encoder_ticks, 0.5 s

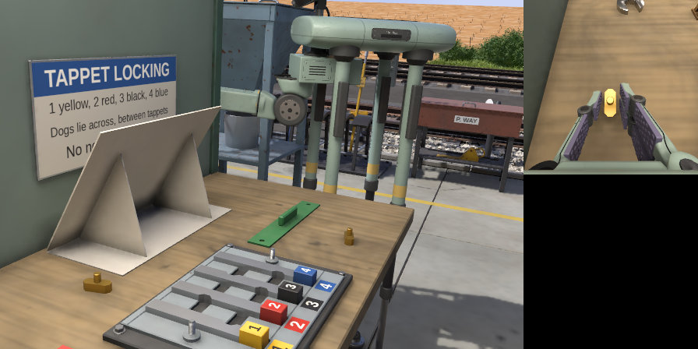R joints 14 95 -91 80 -93 49 12, 849 396 46, 36 55 -75, 84 -55 0, 28. Torso joints 602. Base. Camera 544 1674 453, -13 -95 -28, -99 12 5
2211,3125,1013,2964,988,2608,2186,28,602,0,0,2048

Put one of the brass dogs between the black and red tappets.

2211,3125,1013,2964,988,2608,2186,0,602,0,0,2048
